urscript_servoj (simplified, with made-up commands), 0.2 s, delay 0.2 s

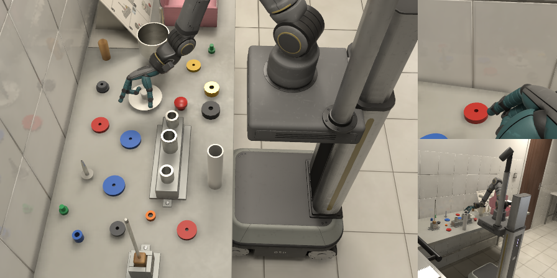R joints 30 39 22 126 -48 -32 60, 493 69 81, 13 66 -74, 98 -18 1, 52, tips 13 -5 104, 13 83 106, 5 37 63. Torso joints 576. Base. Camera 245 921 1214, 3 -54 -84, -100 -4 0
servoj([0.5248, 0.6774, 0.3848, 2.2059, -0.8420, -0.5642, 1.0434])
rq_move(90)
set_thumb([0.013, -0.005, 0.104])
set_index([0.013, 0.083, 0.106])
set_middle([0.005, 0.037, 0.063])
set_torso([0.576])
set_base([0.000, 0.000, 0.0000])

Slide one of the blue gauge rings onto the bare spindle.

servoj([0.3184, 0.8508, 0.3375, 2.1115, -0.5608, -0.6251, 0.8458])
set_thumb([0.013, -0.005, 0.105])
set_middle([0.005, 0.037, 0.062])
set_base([0.000, 0.000, 0.0005])
